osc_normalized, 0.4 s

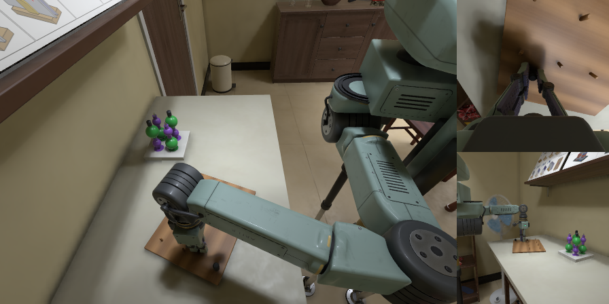R 545 339 31, 0 0 -100, 17 -98 0, 14. Base. Camera 392 511 583, 22 -65 -72, -96 -28 -4

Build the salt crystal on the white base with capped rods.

[0.026, -0.036, 0.221, 0.000, 0.000, 0.000, 0.89, 0.000, 0.000, 0.000]
